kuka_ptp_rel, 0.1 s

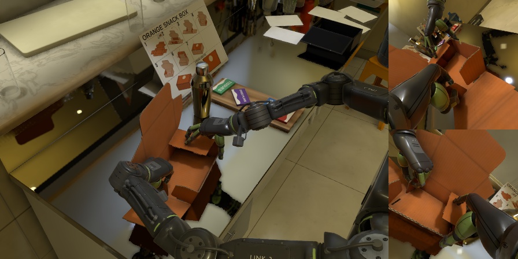R joints 67 34 -79 102 27 -61 66, 569 -66 83, 24 11 -96, 94 20 26, 96, tips 15 -12 123, 24 104 125, 6 107 125, -10 40 66, -21 39 59. L joints 67 20 -62 43 107 -71 -84, 606 101 41, 11 -18 -98, 3 98 -18, 0, tips 17 -33 108, 20 -48 107, 6 -46 60, -10 -43 56, -22 -42 51. Torso joints 389. Base. Camera 115 620 911, 43 -60 -67, -82 -58 -1

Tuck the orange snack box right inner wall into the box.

R: PTP_REL {A1 -0.05, A2 -0.04, A3 -0.02, A4 -0.12, A5 -0.17, A6 0.22, A7 -0.06}
R: GRIP(87.3)
R: SET_index({index_x 0.0, index_y -1.1, index_z 0.1})
R: SET_middle({middle_x 0.8, middle_y 4.1, middle_z -0.4})
